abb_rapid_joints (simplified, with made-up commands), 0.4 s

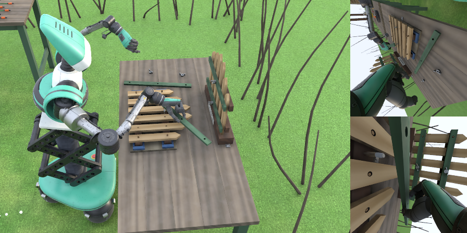R joints 88 48 -73 109 24 -79 8, 643 -214 109, 46 -66 -59, 83 56 1, 14, tips 14 26 125, 15 65 126, 7 45 63, -10 42 56, -22 42 51. L joints -24 69 69 138 97 -70 -76, 433 327 199, 79 24 -57, -12 96 25, 33, tips 15 -14 124, 15 -79 125, 7 -43 74, -10 -40 66, -21 -39 59. Torso joints 175. Base. Camera 452 -1496 1405, 9 70 -70, 99 -10 2
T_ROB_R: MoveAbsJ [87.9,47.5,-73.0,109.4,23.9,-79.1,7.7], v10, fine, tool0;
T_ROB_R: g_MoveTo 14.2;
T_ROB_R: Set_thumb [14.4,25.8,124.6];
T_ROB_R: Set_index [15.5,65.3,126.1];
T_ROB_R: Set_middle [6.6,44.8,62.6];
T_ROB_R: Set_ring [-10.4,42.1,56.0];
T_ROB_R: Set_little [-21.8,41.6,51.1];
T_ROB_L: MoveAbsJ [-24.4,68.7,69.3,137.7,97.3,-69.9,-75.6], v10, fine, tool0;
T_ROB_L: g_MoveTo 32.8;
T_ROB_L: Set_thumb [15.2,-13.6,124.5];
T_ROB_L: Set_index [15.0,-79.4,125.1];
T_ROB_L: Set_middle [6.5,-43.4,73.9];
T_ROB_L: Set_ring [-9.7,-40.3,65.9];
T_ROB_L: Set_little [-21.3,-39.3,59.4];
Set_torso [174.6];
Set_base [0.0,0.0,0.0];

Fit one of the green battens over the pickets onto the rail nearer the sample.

T_ROB_R: MoveAbsJ [89.5,29.4,-75.7,104.3,17.3,-106.2,21.2], v200, fine, tool0;
T_ROB_R: g_MoveTo 0.5;
T_ROB_R: Set_thumb [15.5,41.8,120.6];
T_ROB_R: Set_index [17.8,48.6,121.0];
T_ROB_R: Set_ring [-10.4,43.1,56.0];
T_ROB_R: Set_little [-21.3,41.3,51.6];
T_ROB_L: MoveAbsJ [-24.4,68.7,69.3,137.7,97.3,-69.9,-75.7], v10, fine, tool0;
T_ROB_L: g_MoveTo 32.6;
T_ROB_L: Set_thumb [14.9,-13.3,124.5];
T_ROB_L: Set_index [15.1,-79.4,125.1];
T_ROB_L: Set_middle [6.5,-43.3,73.4];
T_ROB_L: Set_ring [-9.8,-40.5,65.9];
T_ROB_L: Set_little [-21.3,-39.5,60.1];
Set_base [-0.1,0.0,0.0];
